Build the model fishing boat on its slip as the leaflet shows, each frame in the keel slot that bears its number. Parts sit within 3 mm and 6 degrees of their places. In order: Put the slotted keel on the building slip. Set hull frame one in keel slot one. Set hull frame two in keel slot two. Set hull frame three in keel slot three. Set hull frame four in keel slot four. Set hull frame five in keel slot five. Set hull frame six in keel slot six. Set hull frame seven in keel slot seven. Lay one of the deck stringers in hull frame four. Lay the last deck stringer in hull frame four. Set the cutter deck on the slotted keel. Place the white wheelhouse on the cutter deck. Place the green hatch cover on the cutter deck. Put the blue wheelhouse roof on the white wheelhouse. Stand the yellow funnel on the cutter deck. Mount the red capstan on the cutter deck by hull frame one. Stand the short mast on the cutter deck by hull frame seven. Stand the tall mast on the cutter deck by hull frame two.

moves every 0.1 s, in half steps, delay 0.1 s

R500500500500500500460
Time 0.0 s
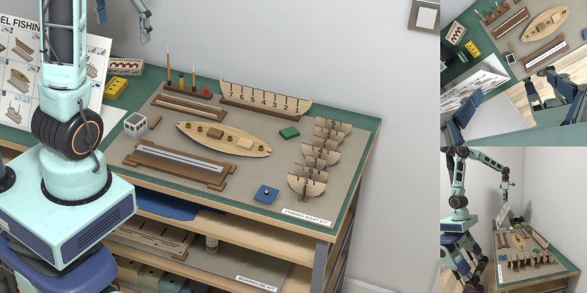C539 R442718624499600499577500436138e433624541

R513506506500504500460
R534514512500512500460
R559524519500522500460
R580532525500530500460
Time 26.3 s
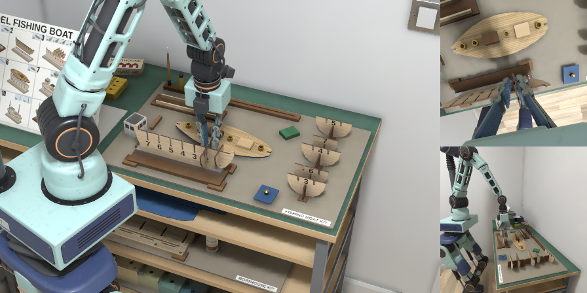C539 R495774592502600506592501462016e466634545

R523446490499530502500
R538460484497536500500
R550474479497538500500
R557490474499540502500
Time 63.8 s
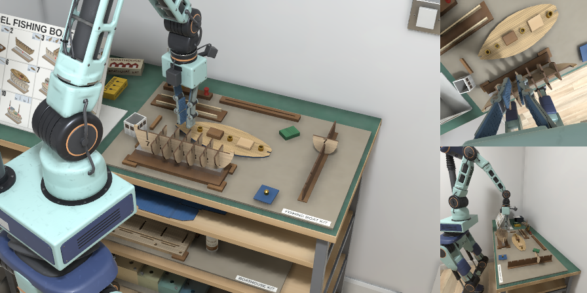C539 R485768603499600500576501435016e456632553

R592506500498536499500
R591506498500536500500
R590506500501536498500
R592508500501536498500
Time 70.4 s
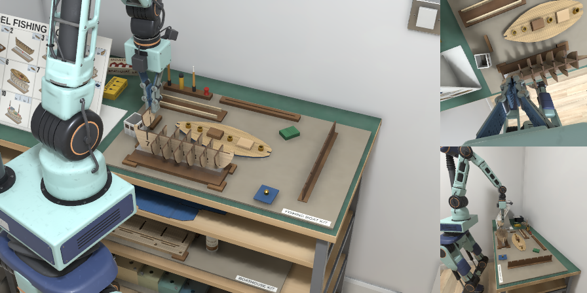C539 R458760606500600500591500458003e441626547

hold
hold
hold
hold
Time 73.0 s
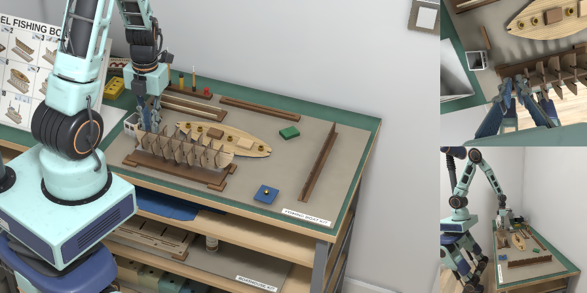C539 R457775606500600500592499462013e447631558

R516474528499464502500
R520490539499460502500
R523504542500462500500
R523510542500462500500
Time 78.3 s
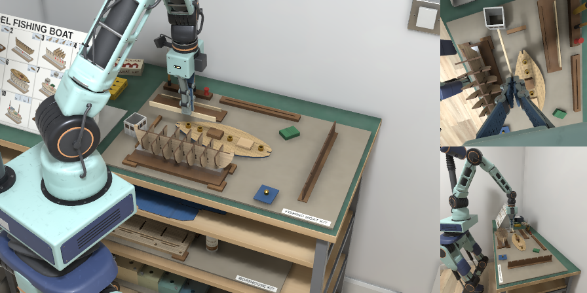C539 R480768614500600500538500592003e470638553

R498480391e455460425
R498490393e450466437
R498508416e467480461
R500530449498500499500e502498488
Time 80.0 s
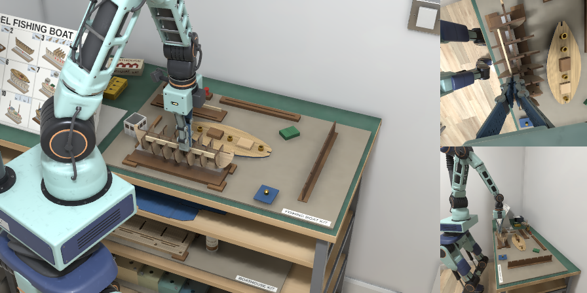C539 R480774587500600500538500592003e464632538

hold
hold
R500502500500500500510
R500502500500500500506
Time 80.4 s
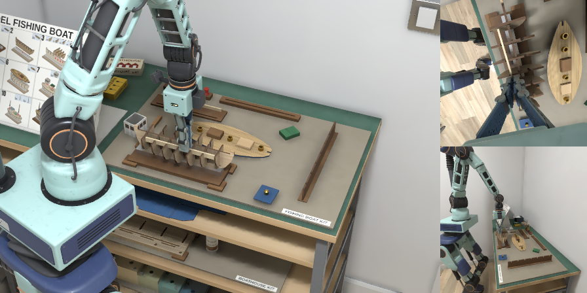C539 R480775587500600500538500592004e465632539

hold
hold
R500498500
R500488500
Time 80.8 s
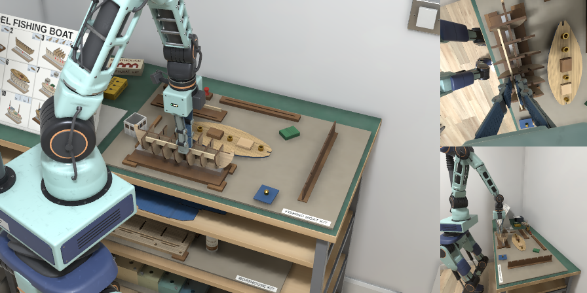C539 R480775587500600500538500592012e465632539

R500474503
R501454518
R502444542
R504464572
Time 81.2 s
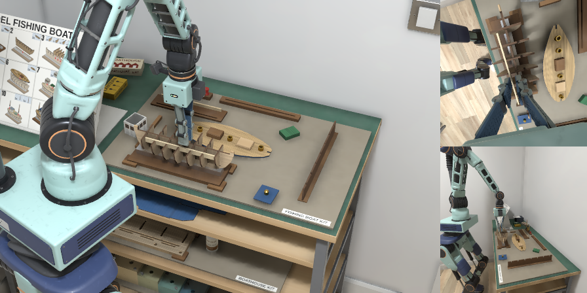C539 R480767590500600500538500592012e461630537

R505494593
R506516602
R506526602502500501500
R506534602
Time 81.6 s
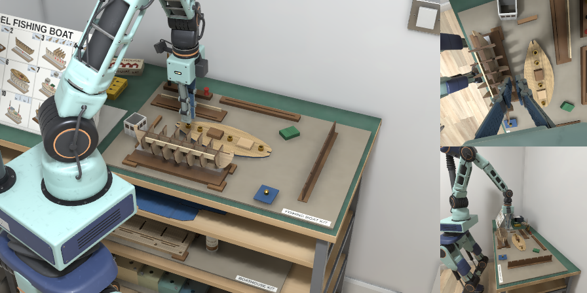C539 R481768612499600500538501593012e470637549

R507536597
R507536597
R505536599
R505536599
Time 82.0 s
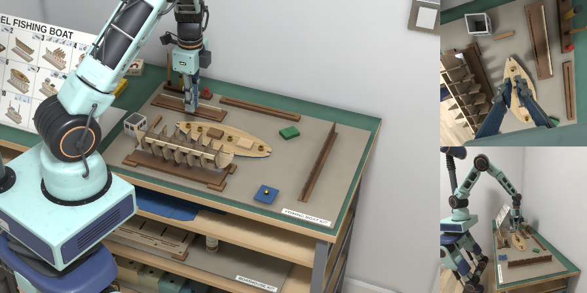C539 R482775633499600499538501592012e477650565

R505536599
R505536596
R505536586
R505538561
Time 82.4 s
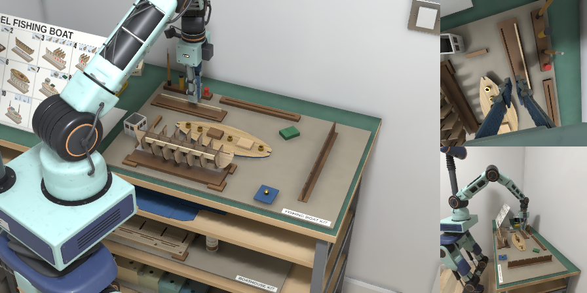C539 R483783654499600499538501593012e479665581

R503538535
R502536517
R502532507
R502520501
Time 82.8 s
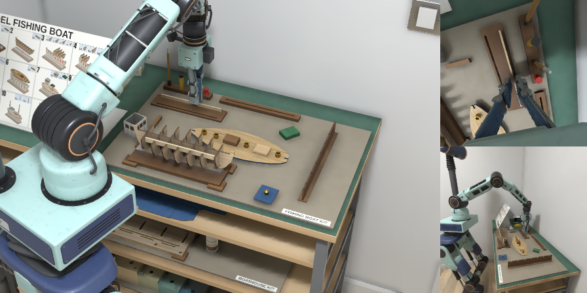C539 R484791658500600500538501593012e479671585

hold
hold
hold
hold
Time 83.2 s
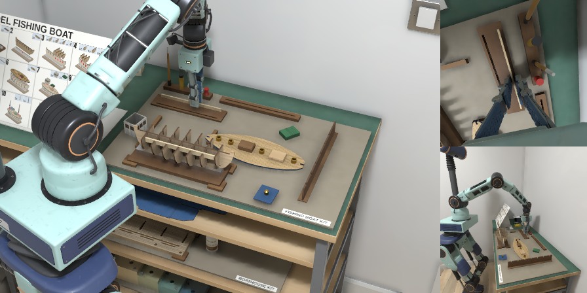C539 R484792659500600500538500593012e479672586

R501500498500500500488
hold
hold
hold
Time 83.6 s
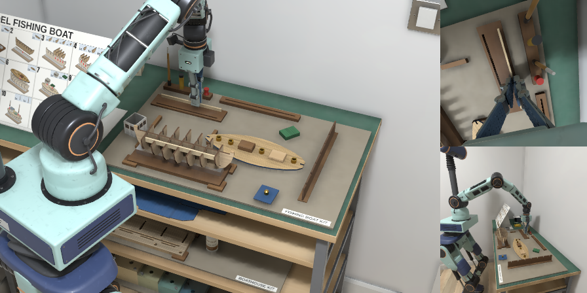C539 R484792658500600500538500593003e479672586

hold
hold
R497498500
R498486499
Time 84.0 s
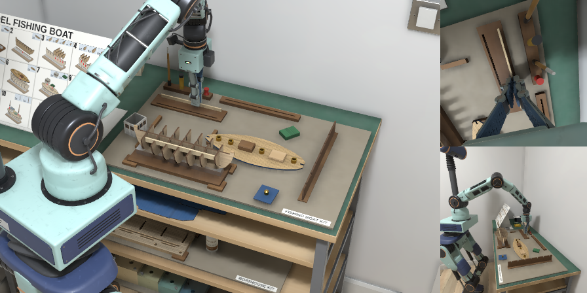C539 R484792658500600500538500593003e479672586

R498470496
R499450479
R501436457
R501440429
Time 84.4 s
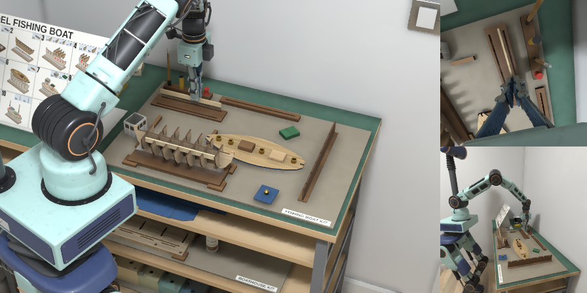C539 R484784655500600501538499593003e478667583

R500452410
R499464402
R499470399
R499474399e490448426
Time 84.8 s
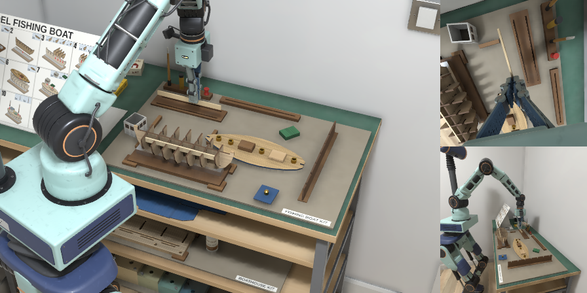C539 R484774636500600501538499592003e477651568

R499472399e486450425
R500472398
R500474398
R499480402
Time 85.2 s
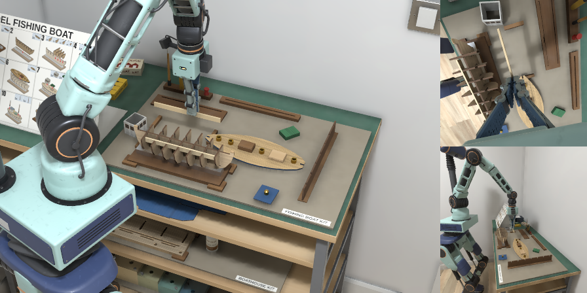C539 R483768611500600501538499592003e470637547

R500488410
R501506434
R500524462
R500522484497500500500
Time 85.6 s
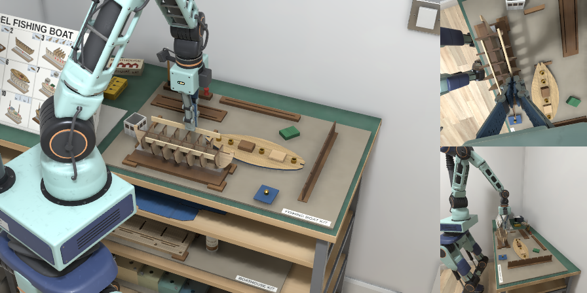C539 R483767597500600501538499592003e465632539

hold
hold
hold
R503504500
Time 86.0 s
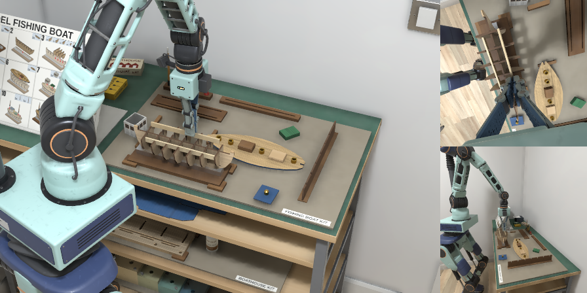C539 R483769596500600500538500592003e466633540

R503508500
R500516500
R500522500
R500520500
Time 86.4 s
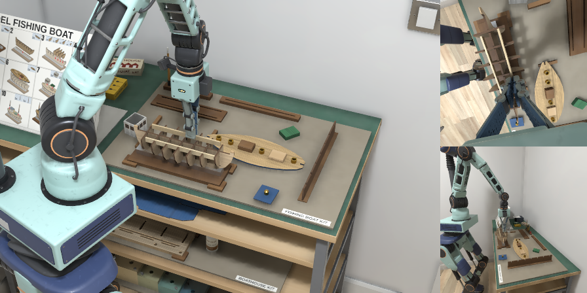C539 R483772596499600500538500592003e468634541

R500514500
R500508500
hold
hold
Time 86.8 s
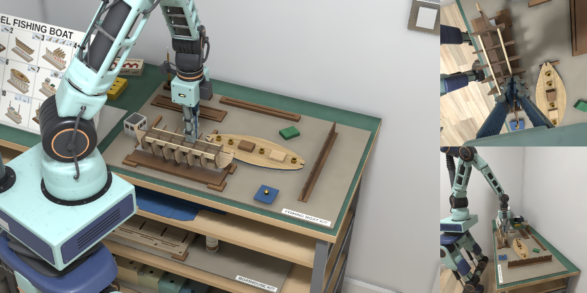C539 R483774596499600500538500592003e470635543

R500500500500500500510
R500500500500500500506
hold
hold
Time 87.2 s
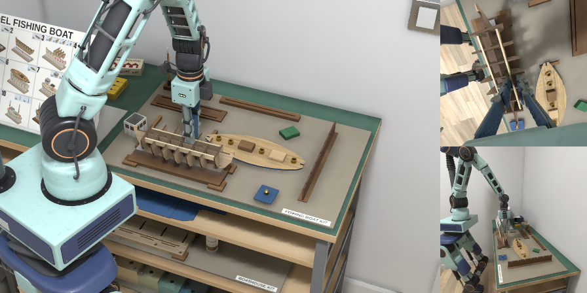C539 R483774596499600500538500592014e470635543

hold
R500490500
R500480500
R498484499
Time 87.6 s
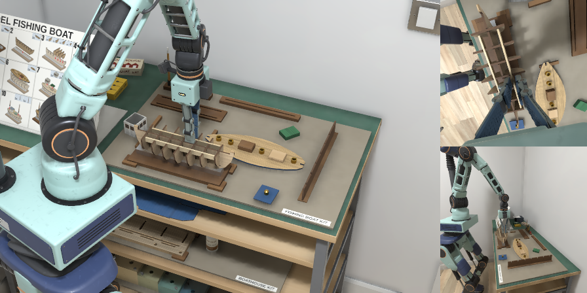C539 R483772596499600500538500592012e469634542

R500494500
hold
R500500500
R500498500500500500530
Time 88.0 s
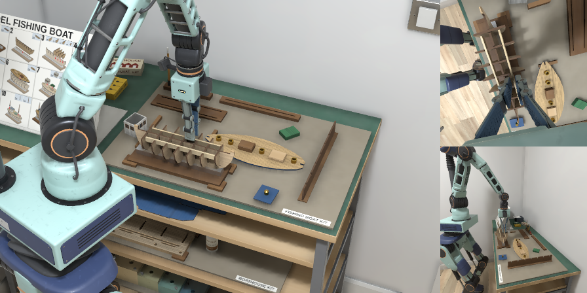C539 R483772596499600500538500592012e468634541

R510482503
R524466509
R547470517
R573486527500500503500
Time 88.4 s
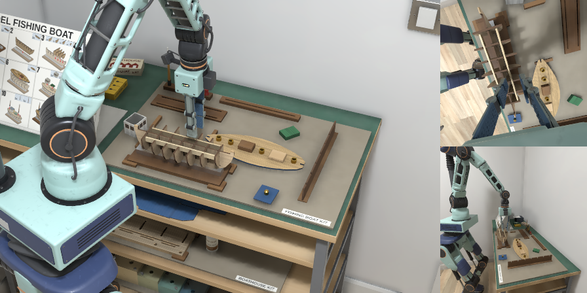C539 R489766598500600501538500592042e468634539

R589504533
R590516531
R585528532502500501500
R580538531
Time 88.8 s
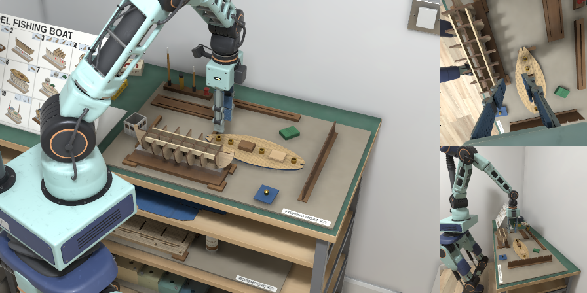C539 R507769605497600501538501592042e482643542

R568552526500500500500
R551560520500500500500
R528558512
R512548504
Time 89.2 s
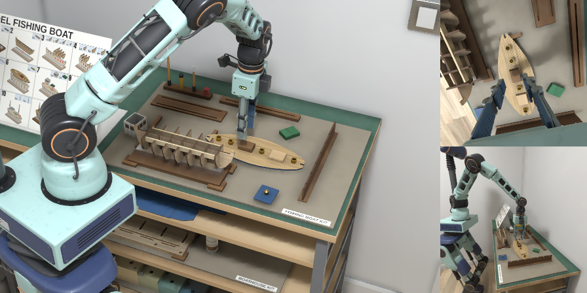C539 R519780609495600500538502592042e491653547

R502528501
hold
hold
hold
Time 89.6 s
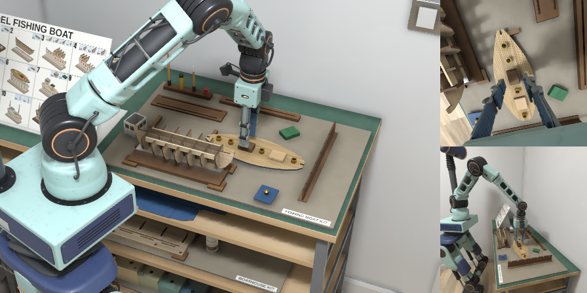C539 R519785610496600501538501592042e493657549

R497514500
R496530502
R496534502500498503500
R499526502
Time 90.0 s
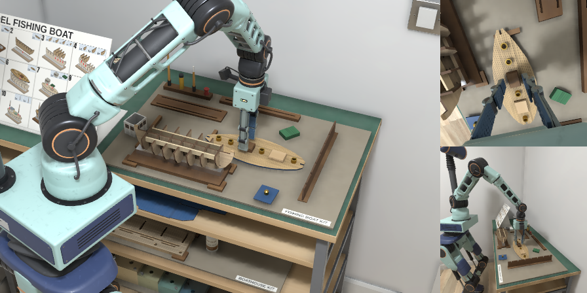C539 R518790610495600501538501593042e495659550

R500512500500500500500
R500504500
hold
hold
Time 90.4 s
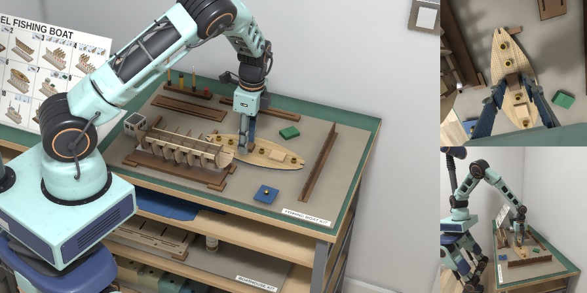C539 R519791610495600501538501593042e496661551

R500500500500500500460
R500498500500500500460
R500500500500500500460
R500500500500500500466
hold
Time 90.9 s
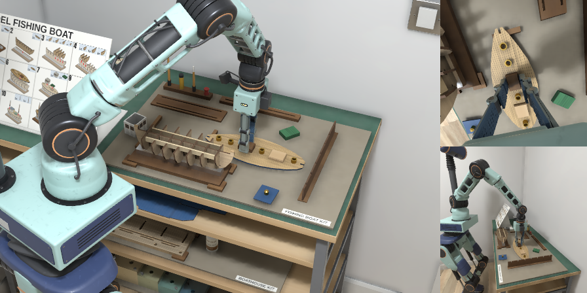C539 R519791610496600501538501593028e496660551

hold
R500494500
R498484499
R498472499500510500500
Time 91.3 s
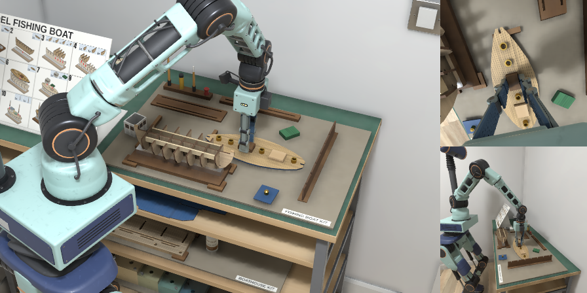C539 R519791610495600501538501593027e495660551

R500466500500524500500
R500462500500534500500
R500462500500538500500
R500462500500538500500
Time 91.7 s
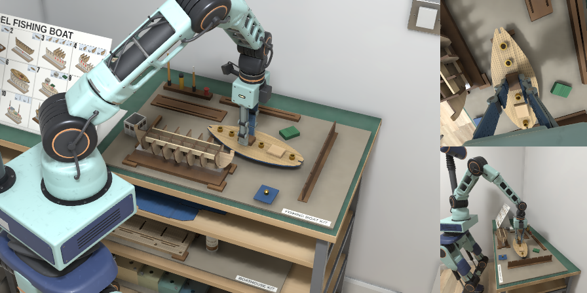C539 R518783610496600501555501584027e491654549

R498462499500538500500
R498462499500538500500
R498462499500538500500
R497464500498538499500
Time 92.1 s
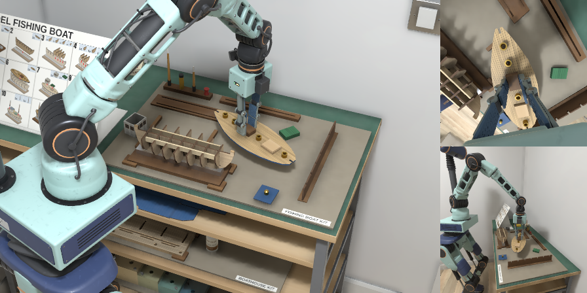C539 R518776610497600503574501567027e487650549

R496464499498536499500e478480495
R497464498500536500500e481480492
R498464496500538500500
R494464498499538502500
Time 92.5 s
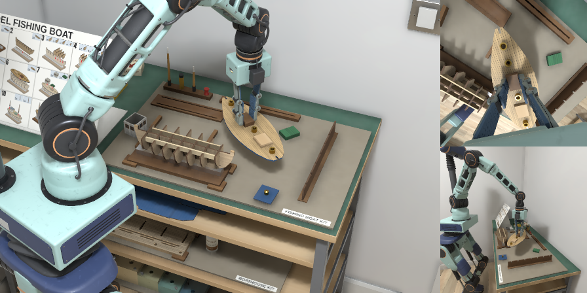C539 R518768609498600503590500544027e481644548

R494462498499538502500
R495462496500538500500
R492464497500536500500
R491464498500536500500
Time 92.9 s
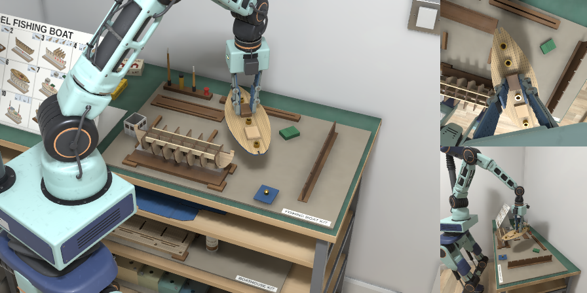C539 R517760609499600503599501516027e475640547

R491464495500538500500
R491466493499538502500
R488466493499538502500
R485468493499538502500
